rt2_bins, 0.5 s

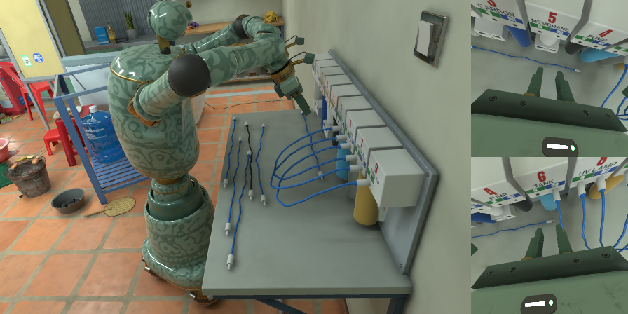R 574 -221 277, 50 -1 -87, 0 -100 0, 25. L 574 -31 276, 50 0 -87, 0 -100 -1, 26. Base. Camera 450 -1087 664, -11 84 -53, 99 6 -11

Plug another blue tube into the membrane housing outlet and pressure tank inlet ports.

0 132 140 105 128 128 96 152 132 163 105 128 128 160 146 128 128 128
